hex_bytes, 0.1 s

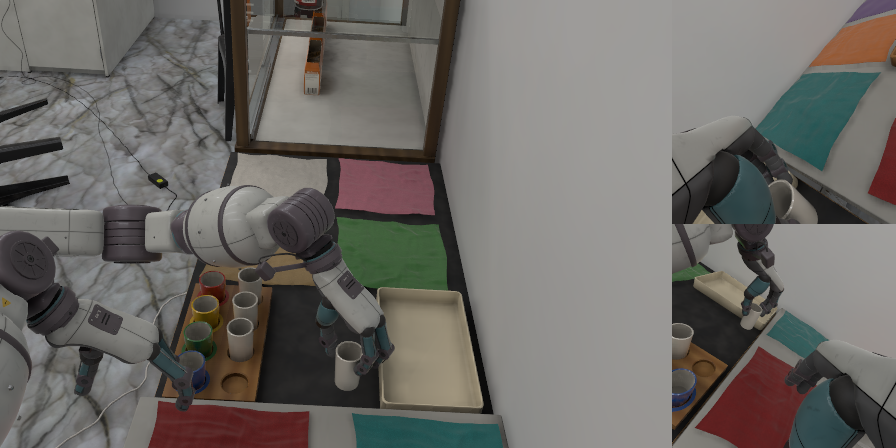R -250 739 611, 0 100 0, 100 0 -3, 119, tips 21 -14 152, 30 130 154, 6 130 155. L 63 820 761, 0 100 0, -85 0 52, 38, tips 21 -27 153, 30 -84 155, 6 -86 154. Base. Camera 927, 3 58 81, 100 -5 0

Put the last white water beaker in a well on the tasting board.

80080080080080080000080080080080080080080080080087B8CB7F6800800800CDB800800800800800800800800800800800800
